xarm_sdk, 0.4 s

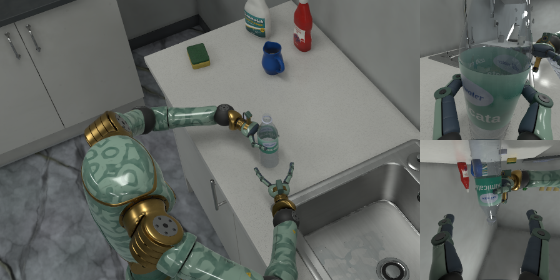R 412 7 110, 32 95 -1, -95 32 0, 83, tips 0 -50 96, 0 49 97. L 454 102 101, 43 -90 0, -90 -43 -1, 45, tips 0 32 96, 0 -24 97. Camera -1 -778 1330, 19 61 -77, 90 -42 -11
right.set_servo_cartesian([412.0, 7.1, 109.7, 150.9, 89.6, -137.9])
right.set_gripper_position(850)
right.move_thumb(0.0, -49.5, 96.4)
right.move_index(0.0, 49.0, 96.9)
left.set_servo_cartesian([454.2, 101.6, 100.9, -86.7, -89.7, -158.1])
left.set_gripper_position(464)
left.move_thumb(0.0, 32.1, 95.9)
left.move_index(0.0, -24.2, 96.7)

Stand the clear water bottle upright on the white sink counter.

right.set_servo_cartesian([412.3, 7.3, 109.9, 151.0, 89.6, -137.8])
left.set_servo_cartesian([454.2, 101.8, 101.0, -87.8, -89.7, -156.9])
left.set_gripper_position(436)
left.move_thumb(0.0, 33.7, 95.9)
left.move_index(0.0, -24.8, 96.7)
